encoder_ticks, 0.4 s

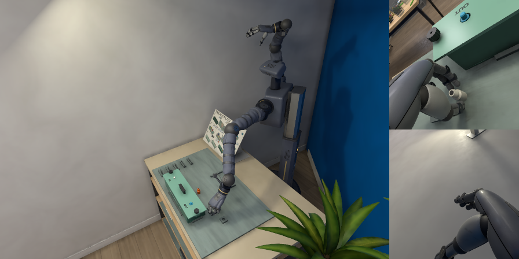R joints 163 12 -53 73 87 -104 36, 222 8 825, 68 7 -73, 59 54 60, 96, tips 15 -12 123, 21 106 124, 4 106 125, -13 107 122, -28 104 102. L joints 107 74 124 55 -82 -35 -78, 104 882 40, 0 0 -100, -34 -94 0, 28, tips 15 -26 124, 23 -69 125, 6 -68 125, -10 -40 66, -22 -39 59. Torso joints 693. Base. Camera -393 1673 1219, 50 -68 -53, -84 -54 -10
3902,2187,1440,2877,3043,867,2452,96,15,-12,123,21,106,124,4,106,125,-13,107,122,-28,104,102,3263,2885,3458,2674,1111,1644,1161,28,15,-26,124,23,-69,125,6,-68,125,-10,-40,66,-22,-39,59,693,0,0,2048

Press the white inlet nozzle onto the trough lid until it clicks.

3902,2187,1440,2878,3043,867,2452,96,15,-12,123,21,106,124,4,106,125,-13,107,122,-28,104,102,3255,2898,3487,2661,1098,1651,1149,14,15,-33,124,23,-62,125,6,-60,125,-10,-40,66,-21,-39,60,693,0,0,2048
